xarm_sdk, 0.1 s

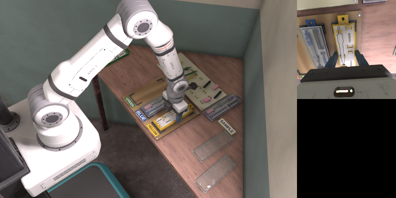R 505 -119 32, -1 0 -100, -4 -100 0, 57. Base. Camera -39 -668 1151, 36 49 -80, 80 -60 0
arm.set_servo_cartesian([505.0, -119.2, 32.3, -179.9, 0.3, -2.2])
arm.set_gripper_position(441)
base.move(0.0, 0.0, 0.0)

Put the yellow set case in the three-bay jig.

arm.set_servo_cartesian([505.0, -119.1, 26.5, -180.0, 0.2, -2.2])
arm.set_gripper_position(395)
base.move(0.1, 0.0, 0.0)
